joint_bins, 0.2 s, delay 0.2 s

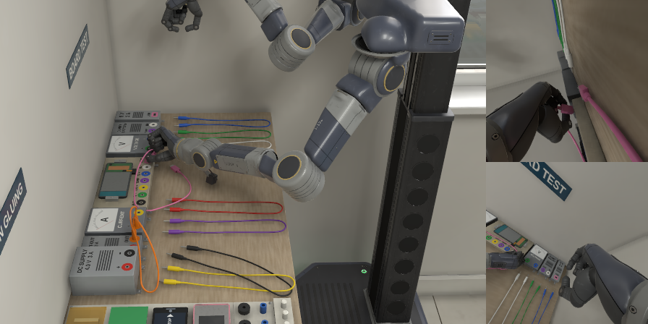R joints -51 88 51 92 -66 -98 -30, 533 -117 341, 0 0 -100, 100 0 0, 6, tips 17 32 106, 18 62 108, 6 43 74, -10 40 66, -21 39 60. L joints 34 50 -95 69 55 2 -71, 645 22 39, 91 -7 -40, 2 99 -12, 0, tips 16 -42 105, 19 -51 107, 7 -46 60, -10 -43 56, -22 -42 51. Torso joints 614. Base. Camera 421 1518 999, -3 -83 -55, -100 3 1

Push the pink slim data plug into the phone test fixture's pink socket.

127 128 128 130 128 127 127 16 128 128 128 128 128 128 128 128 128 128 128 128 128 128 128 129 131 126 130 130 128 130 0 128 127 127 128 128 128 128 128 128 128 128 128 128 128 128 128 128 128 128
